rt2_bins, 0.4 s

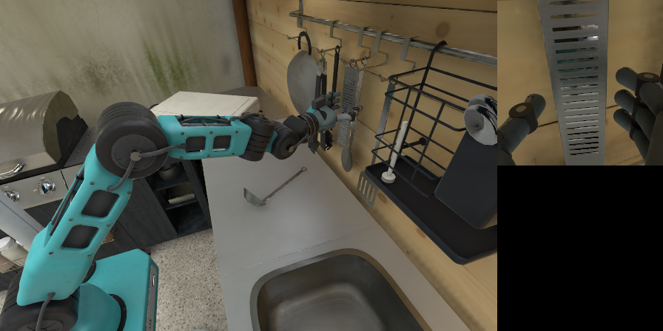R 784 209 309, 95 31 0, -31 95 0, 55, tips 0 -36 122, 19 34 123, 0 34 123, -19 34 123. Camera 435 -296 613, 10 77 -63, 96 -24 -15

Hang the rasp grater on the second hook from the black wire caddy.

0 128 128 128 128 128 128 149 128 133 128 128 123 128 128 123 128 128 123 128
